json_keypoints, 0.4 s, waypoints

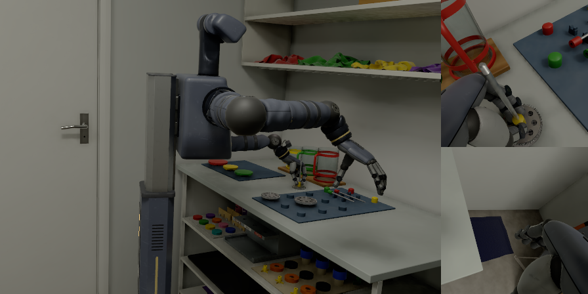R 398 -440 241, 0 0 -100, 87 -50 0, 96, tips 15 -12 123, 21 106 124, 4 106 125, -13 107 122, -28 104 102. L 577 378 26, 4 -33 -94, -99 -14 1, 8, tips 17 -36 124, 24 -59 125, 5 -59 124, -10 -42 56, -22 -42 51. Base. Camera -263 -1557 565, 23 96 -19, 97 -22 5
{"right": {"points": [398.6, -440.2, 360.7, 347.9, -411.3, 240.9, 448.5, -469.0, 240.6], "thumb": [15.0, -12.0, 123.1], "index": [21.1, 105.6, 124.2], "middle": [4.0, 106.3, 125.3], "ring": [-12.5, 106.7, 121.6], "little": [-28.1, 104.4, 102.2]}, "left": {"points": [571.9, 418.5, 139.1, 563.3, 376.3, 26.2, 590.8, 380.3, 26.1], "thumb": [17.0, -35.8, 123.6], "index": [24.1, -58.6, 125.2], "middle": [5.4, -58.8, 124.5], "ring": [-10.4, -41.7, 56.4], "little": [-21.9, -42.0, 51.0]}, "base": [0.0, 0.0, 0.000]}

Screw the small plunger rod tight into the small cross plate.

{"right": {"points": [399.9, -440.0, 360.4, 349.0, -411.2, 240.6, 449.7, -468.9, 240.2]}, "left": {"points": [600.5, 413.3, 134.7, 569.4, 384.3, 22.0, 586.3, 373.6, 21.9], "thumb": [16.5, -55.8, 115.6], "index": [22.3, -49.9, 122.0], "middle": [5.3, -49.2, 120.6], "ring": [-10.4, -42.6, 56.0], "little": [-21.3, -41.3, 51.1]}}
